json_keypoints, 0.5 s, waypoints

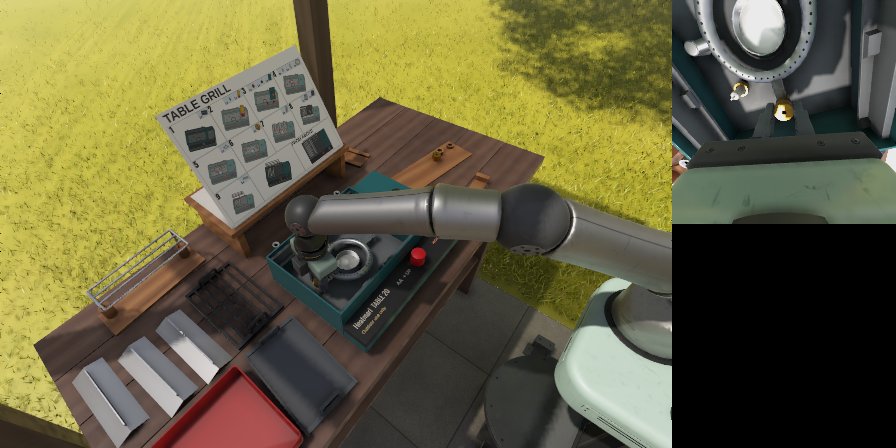R 627 358 71, 0 0 -100, -98 19 0, 26. Base. Camera 258 635 775, 48 -46 -75, -74 -67 -7
{"arm": {"points": [626.5, 358.2, 190.7, 649.2, 353.7, 70.8, 603.9, 362.3, 70.7]}, "base": [0.0, 0.0, 0.000]}

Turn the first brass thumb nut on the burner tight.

{"arm": {"points": [626.7, 358.2, 190.7, 635.3, 352.8, 70.8, 617.9, 363.0, 70.7]}, "base": [0.0, 0.1, 0.000]}
